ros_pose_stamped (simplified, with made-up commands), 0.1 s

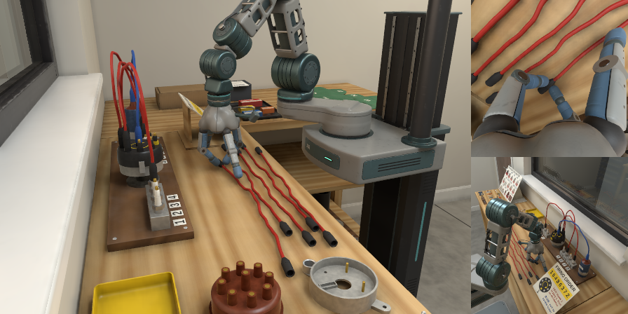R 447 -15 880, 0 -3 -100, 100 7 -1, 8, tips 0 -15 155, 118 0 144, 0 12 154, -113 0 146. Base. Camera 755 963 1283, -32 -88 -36, -94 34 -2
pose: {position: {x: 0.4475, y: -0.0150, z: 0.8798}, orientation: {x: 0.681, y: 0.732, z: -0.014, w: 0.010}}
gripper: {position: 0.0079}
thumb: {thumb_x: 0.0000, thumb_y: -0.0153, thumb_z: 0.1551}
index: {index_x: 0.1176, index_y: 0.0000, index_z: 0.1438}
middle: {middle_x: 0.0000, middle_y: 0.0116, middle_z: 0.1539}
ring: {ring_x: -0.1135, ring_y: 0.0000, ring_z: 0.1464}
base: {forward: 0.0000, left: 0.0000, turn_left: 0.000}

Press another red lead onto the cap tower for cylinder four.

pose: {position: {x: 0.4467, y: -0.0150, z: 0.8785}, orientation: {x: 0.681, y: 0.732, z: -0.014, w: 0.010}}
gripper: {position: 0.0108}
thumb: {thumb_x: 0.0000, thumb_y: -0.0168, thumb_z: 0.1551}
index: {index_x: 0.1181, index_y: 0.0000, index_z: 0.1436}
middle: {middle_x: 0.0000, middle_y: 0.0136, middle_z: 0.1539}
ring: {ring_x: -0.1130, ring_y: 0.0000, ring_z: 0.1472}
